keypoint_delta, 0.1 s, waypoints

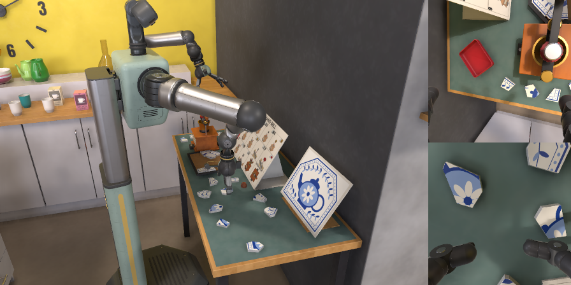R 34 831 1248, -1 100 1, -11 -1 99, 45, tips 0 -32 129, 23 103 129, 0 31 131, -23 102 130. L -40 579 1877, 34 93 -9, -92 32 -21, 126, tips 0 76 145, 23 -103 129, 0 -74 147, -23 -103 129. Base. Camera 903, -1 44 90, 100 3 0

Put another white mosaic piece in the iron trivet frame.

R518501439498499495505499505t500500500i500500500m500500500r500501499 L500500500500500501500500501t500500500i500500500r500500500 B500500500
